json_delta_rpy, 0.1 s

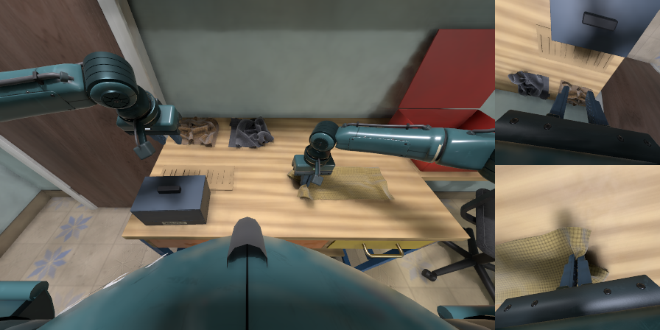R 457 -198 799, 2 -1 -100, -1 100 -1, 4. L 464 204 987, 43 1 -90, -1 100 0, 32. Base. Head 0 49. Camera 108 0 1292, 66 0 -75, 0 -100 0

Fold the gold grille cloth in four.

{"right": {"position": {"x": 0.1, "y": -1.6, "z": 8.0}, "grip": 0.00}}
